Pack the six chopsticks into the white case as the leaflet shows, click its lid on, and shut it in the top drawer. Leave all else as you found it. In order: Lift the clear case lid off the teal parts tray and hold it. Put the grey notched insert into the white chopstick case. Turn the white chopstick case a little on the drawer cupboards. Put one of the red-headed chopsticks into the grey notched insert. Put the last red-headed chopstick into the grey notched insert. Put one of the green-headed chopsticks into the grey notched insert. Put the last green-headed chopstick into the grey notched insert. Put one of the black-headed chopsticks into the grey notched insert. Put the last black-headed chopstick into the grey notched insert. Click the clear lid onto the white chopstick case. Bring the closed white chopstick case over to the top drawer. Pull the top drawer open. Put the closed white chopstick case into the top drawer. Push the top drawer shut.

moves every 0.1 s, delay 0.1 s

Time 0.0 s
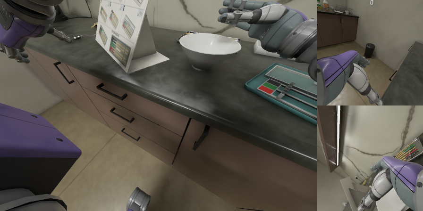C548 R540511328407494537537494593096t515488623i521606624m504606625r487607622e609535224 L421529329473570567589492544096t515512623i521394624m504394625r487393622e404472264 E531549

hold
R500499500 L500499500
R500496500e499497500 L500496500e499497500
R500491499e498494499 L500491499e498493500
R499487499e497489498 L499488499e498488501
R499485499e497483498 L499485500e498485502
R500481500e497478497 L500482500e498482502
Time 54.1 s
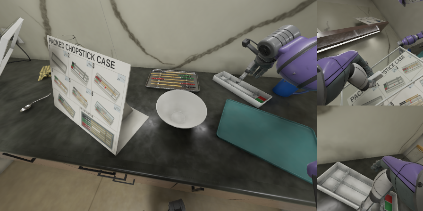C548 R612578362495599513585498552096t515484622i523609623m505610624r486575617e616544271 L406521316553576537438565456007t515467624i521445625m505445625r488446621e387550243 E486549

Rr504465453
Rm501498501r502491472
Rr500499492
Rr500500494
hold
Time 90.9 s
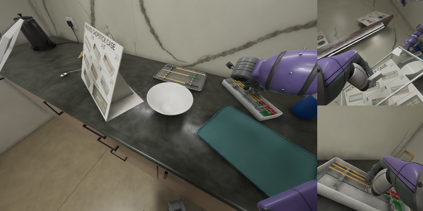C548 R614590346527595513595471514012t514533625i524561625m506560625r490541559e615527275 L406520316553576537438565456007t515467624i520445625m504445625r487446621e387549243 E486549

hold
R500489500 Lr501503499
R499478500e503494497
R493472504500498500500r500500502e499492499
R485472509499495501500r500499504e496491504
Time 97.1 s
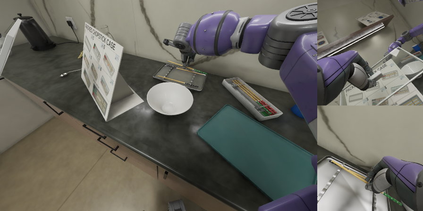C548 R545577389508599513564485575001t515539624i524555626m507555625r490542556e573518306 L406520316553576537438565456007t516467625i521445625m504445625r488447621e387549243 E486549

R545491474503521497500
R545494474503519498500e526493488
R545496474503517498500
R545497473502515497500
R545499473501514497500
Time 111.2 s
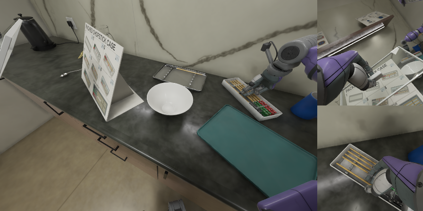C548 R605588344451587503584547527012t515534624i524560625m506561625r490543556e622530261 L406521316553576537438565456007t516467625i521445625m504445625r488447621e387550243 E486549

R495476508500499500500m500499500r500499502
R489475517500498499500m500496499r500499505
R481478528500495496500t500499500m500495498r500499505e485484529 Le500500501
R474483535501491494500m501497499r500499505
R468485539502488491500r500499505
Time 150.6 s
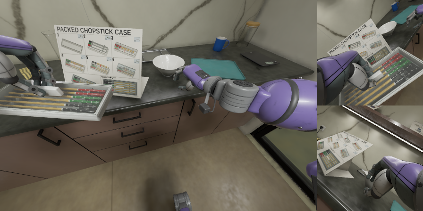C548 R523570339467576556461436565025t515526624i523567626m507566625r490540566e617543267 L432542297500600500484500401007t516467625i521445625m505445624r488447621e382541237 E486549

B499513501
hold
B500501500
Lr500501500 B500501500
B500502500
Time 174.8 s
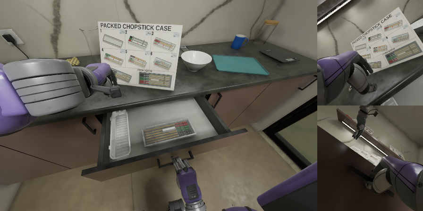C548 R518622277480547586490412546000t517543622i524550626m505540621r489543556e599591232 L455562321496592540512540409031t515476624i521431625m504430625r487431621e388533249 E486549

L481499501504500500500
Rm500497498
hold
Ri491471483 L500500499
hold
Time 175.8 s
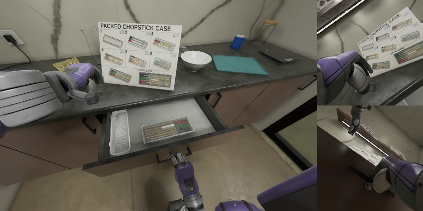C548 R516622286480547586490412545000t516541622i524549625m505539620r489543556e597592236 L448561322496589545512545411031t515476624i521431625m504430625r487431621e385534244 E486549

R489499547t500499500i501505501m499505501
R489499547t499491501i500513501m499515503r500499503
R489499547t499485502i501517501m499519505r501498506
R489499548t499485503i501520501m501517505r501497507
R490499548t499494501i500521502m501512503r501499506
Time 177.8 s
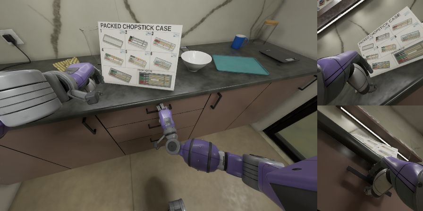C548 R502622344480546586490411545019t515530624i524564625m506564625r490540566e579596261 L448562322496589545512545411031t515476624i521431625m504430625r487431621e385534244 E486549

R500500500
hold
R500500499t500495500i500505500m500505500
R501498497t500494500
R502497494i500505500
R502494492m500504500
R503492489
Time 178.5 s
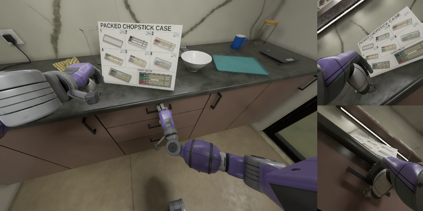C548 R503621341480546586490411545029t515524624i524569625m506568625r490540566e581596260 L448562322496589545512545411031t515476624i521431625m504430625r487431621e385534244 E486549

R504491483
R505489477
R507487472m500499500
R508486470
R508485467e516493487
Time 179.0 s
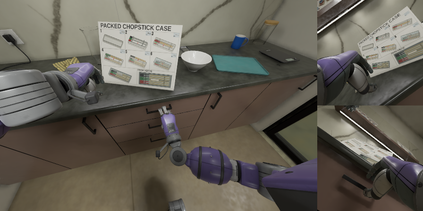C548 R506614328480547586490411545030t515524624i524569625m506569625r490540566e588595253 L448562322496589545512545411031t515476624i521431625m504430625r487431621e385534244 E486549

R507486468e515493488
R506490475e511495490
R504494484
hold
hold
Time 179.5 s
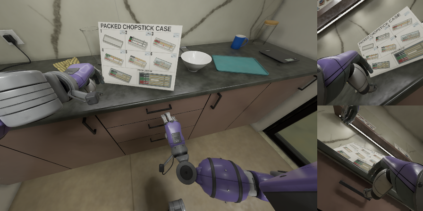C548 R509609317480546586490411545030t515524624i524569625m506569625r490540566e593592249 L448562322496589544512545411031t515476624i521431625m504430625r487431621e385534244 E486549

hold
R500500500
hold
hold
hold
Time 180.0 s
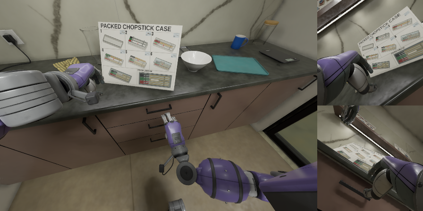C548 R509609317480546586490411545030t515524624i524569625m506569625r490540566e593592249 L448562322496589545512545411031t515476624i521431625m504430625r487431621e385534244 E486549

hold
hold
hold
hold
hold
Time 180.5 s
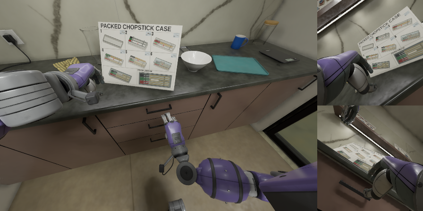C548 R509610317480546586490411545030t515524624i524569625m506569625r490540566e593592249 L448562322496589545512545411031t515476624i521431625m504430625r487431621e385534244 E486549

done
